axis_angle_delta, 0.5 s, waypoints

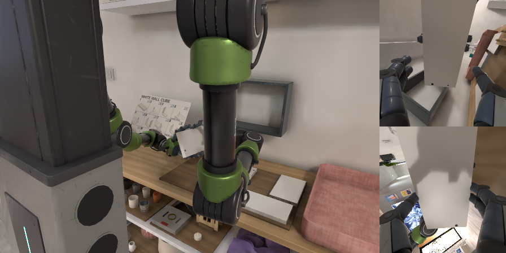R 476 73 968, 1 90 -44, -11 -43 -89, 93, tips 0 -54 145, 12 56 146, -12 56 146. L 518 130 933, 0 -90 44, -11 -44 -89, 119, tips 0 68 145, 12 -67 147, -12 -67 147. Base. Camera -293 -414 1314, 79 54 -30, 57 -82 1

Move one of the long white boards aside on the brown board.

right position: -0.3 0.4 -0.9; rotation: -0.78 -0.52 0.35 5.0; gripper: 7.8; thumb: 0.0 4.3 -0.7; index: 0.0 -3.7 -0.3; middle: 0.0 -3.7 -0.3
left position: 4.9 15.8 3.8; rotation: 0.17 -0.31 0.93 20.5; gripper: 11.9; thumb: 0.0 0.1 0.0; index: 0.0 0.0 0.0
base: 0.0 0.0 0.0
